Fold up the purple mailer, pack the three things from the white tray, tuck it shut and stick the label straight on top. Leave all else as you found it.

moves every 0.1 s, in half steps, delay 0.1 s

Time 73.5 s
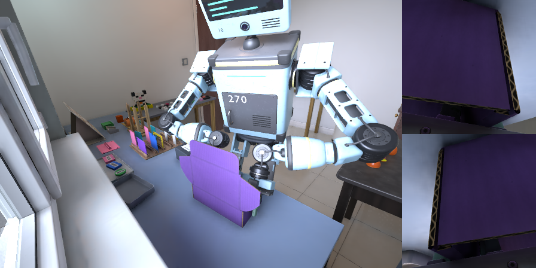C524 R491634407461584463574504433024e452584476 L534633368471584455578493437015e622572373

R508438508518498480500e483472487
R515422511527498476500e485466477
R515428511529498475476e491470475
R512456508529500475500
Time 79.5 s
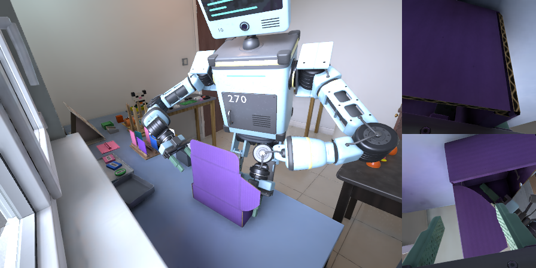C524 R481605406559562448566500575075e431569508 L533633369469585458577496436023e622572373

R531524540524500527500 L506432509520502489500e494452475
R533532532524500527500 L507416515526500480500
R536540517522500526500e507504449 L510424516527500476476
R537544502524500525500 L507454515529502475500
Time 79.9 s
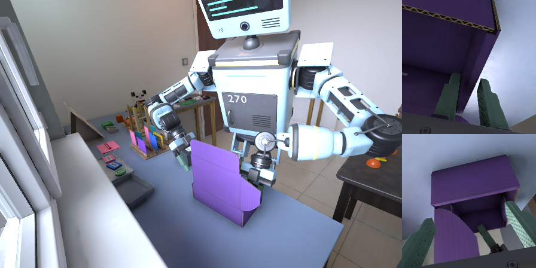C524 R488611413545580460566501575090e430566505 L535619371476593471576500435021e623564369

R534546495522500526500 L504490509531502475500
R521550495514500515500 L501514504529500473500
R508552498505500505500 L498522502525500476500
R500536502 L498530502517500486500
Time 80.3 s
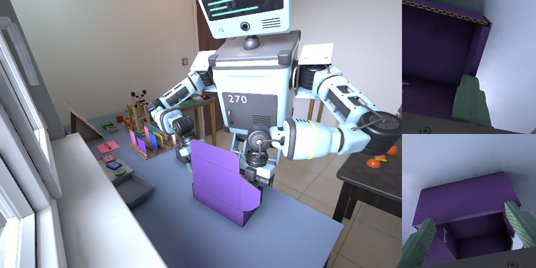C524 R494620412533590471566501575090e434569493 L536617372494600492576499435000e615560367

L500538502
L500540502
hold
hold
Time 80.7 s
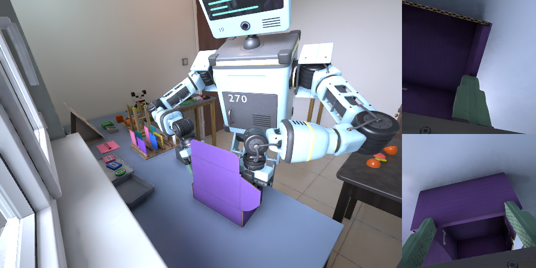C524 R494621412534589470566500575090e434570493 L535618372498600497576499435000e612560367

R498524502 L505518497500514510500
L508498492500526518500
L513478485499532523500e563480497
L517462476497532525540e567470498
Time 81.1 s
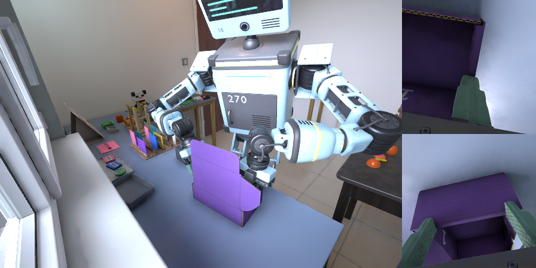C524 R494621412534589470566500575090e434570493 L536617372490600498567505426000e616560367

L518458471497534525540
L519468467499534525540
L522476460499532525536
L523482456499532525500
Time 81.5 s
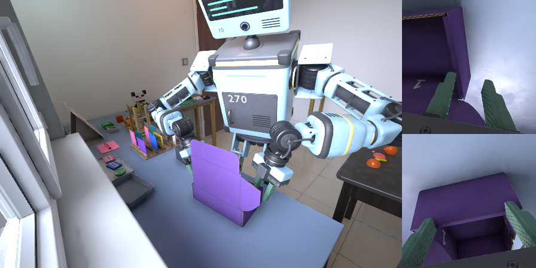C524 R494621412534589470566500575090e434570493 L541609365472596501545514412042e630554367

L525486454499532523500
L521488455499532523500
L516490451499532523500
L507492449499532523500
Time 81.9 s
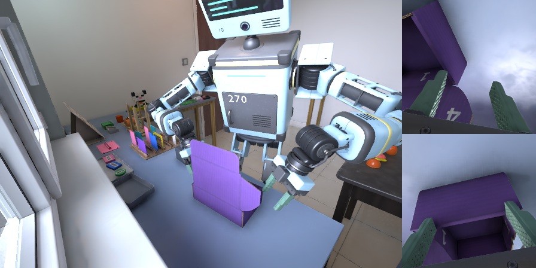C524 R494621412534589470566500575090e434570493 L546605356457590508520519404056e642552370

L495492450499532525500
L482494453499534525500
L472496455497534523500
L465498461497532523500
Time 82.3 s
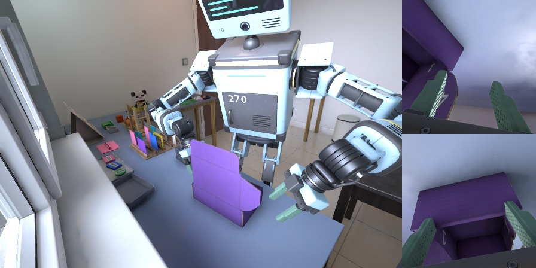C524 R494621412534589470566500575090e434570493 L544603345445581520493519402056e642553371

L461500463499532523500
L458500468499532523500
L452498478497532523500
L451496490497532523500e433510492
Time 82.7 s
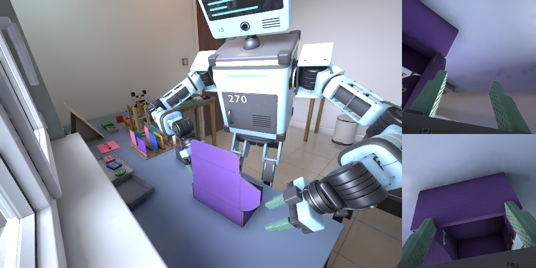C524 R494621412534589470566500575090e434570493 L536603338438572533467515407056e631558369

L452496506497532523500
L455496520497532525500
L460500531499532523500
L467500538498530521500
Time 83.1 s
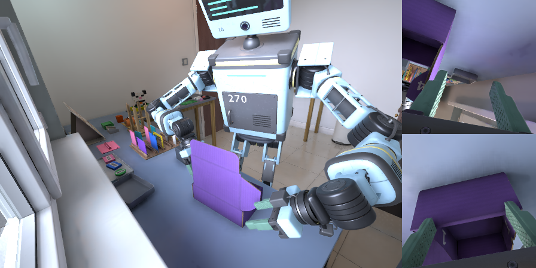C524 R494621412534589470566500575090e434570493 L526602341436561547444505417056e617561368

L499510541499518515500
L530520545
L531518549e562512511
L510508555e545506509
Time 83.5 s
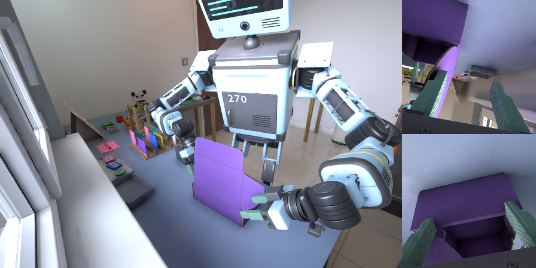C524 R494621412534589470566500575090e434570493 L527604350437556553435499424056e618565370

L484498557e524504505
L469490556502502500486
L461492547
L458498540500500500477
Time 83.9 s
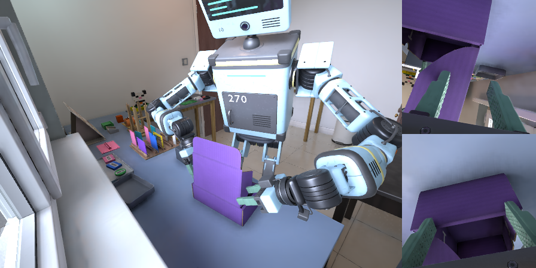C524 R493621412534589470566500576090e434570494 L524603361437556554435499424042e624566371

L457504530
L461506519500498500480
L471506508
L482506502
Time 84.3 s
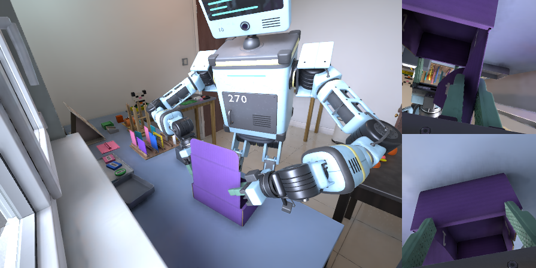C524 R494621412534589470566500576090e434570493 L517603367437556553435499424009e620568371

hold
hold
hold
L517502486502500500540
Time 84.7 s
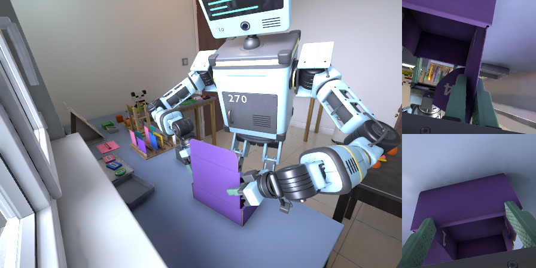C524 R494621412534589470566500575090e434570493 L516603367437556554435499424009e619568371

L544500468502500500540
L569494448500498500540
L575494449498498498540e546478496
L563502478491500488540
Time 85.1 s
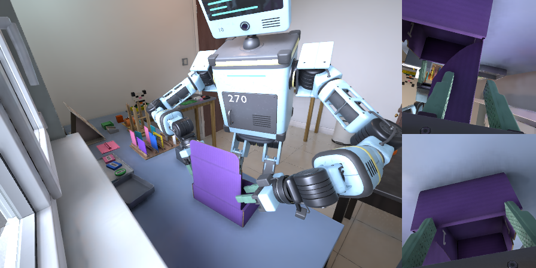C524 R494621412534589470565500576090e434570493 L526603360437556553435499424047e624567371

R497520505503504503500 L550512512483500479536
R495502505503516503500 L538520533478500474500
R495482505505530503500 L534524536476500473500
R493460506500538502500 L525530538476502473500
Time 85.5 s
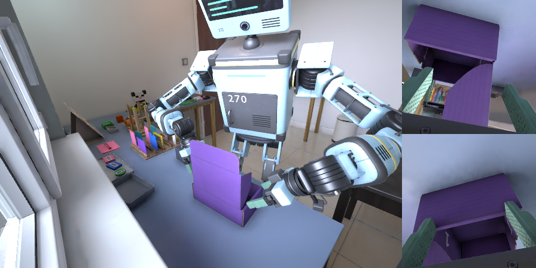C524 R493620413531590469571499570090e434570494 L537606363447572545435500424090e634562371

R485450507500540500500 L512536538478500472500
R474460512502538500500 L498542537478500472500
R464470512502538500500 L491546533478500474500
R456484516502538500500 L492550520486500485500
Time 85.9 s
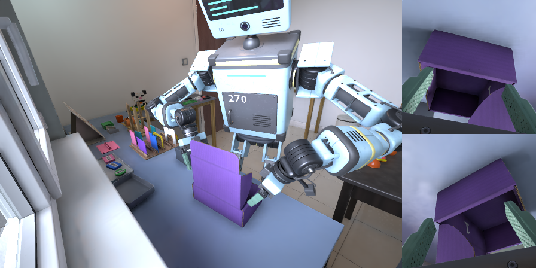C524 R489611414521590462588500547090e433568496 L538613370463587531435499424090e634560370

R452494517500538500500 L498552509
R452500517500536500500 L502536502
R450504515502536498500
R448506513502538498500
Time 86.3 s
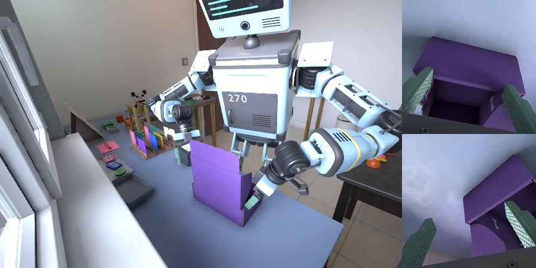C524 R479609418510590458598499521090e431567503 L538618372466590528435499424090e631562370

R448506513502538500480
R450504513502538500500
R450504513502538500500
R448504513502538500500
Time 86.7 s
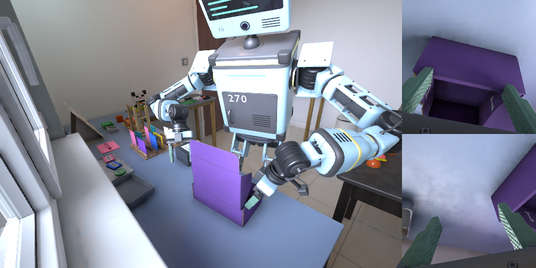C524 R468610422498591458600498493070e430566510 L537618372465589529435499424090e631562370

R450504513502538500500e493490522
R450504513502538498500e494488520 Le496502499
R448504513500538500500
R448504513502538500500
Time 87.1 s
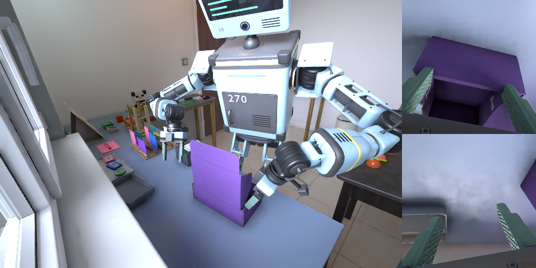C524 R458610425487591460594498465070e429564514 L537618372465589529435499424090e631561370

R450504513502536500500
R450504513502536500500
R450504515502538500500
R450504515502538498500
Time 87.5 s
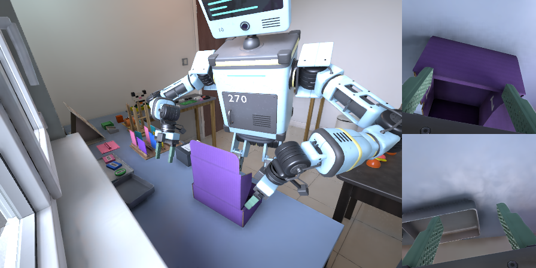C524 R447611429477591466581498441070e429563518 L537618372465589529435499424090e631561370

R448504513500538498500
R448504513500538500500
R450504513502538500500
R448504513502538500500
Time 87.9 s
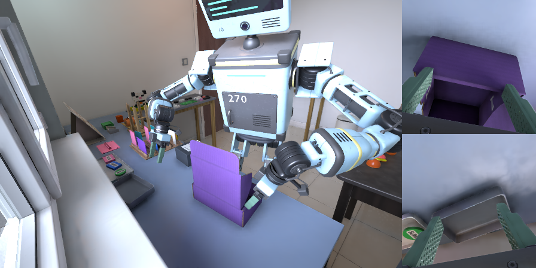C524 R436612433469591474561498420070e429563520 L537618372465589529435499424090e631561370

R450504513502538500500
R448504513502538500500e496492499
R450504513502536498500
R450504515502538500500
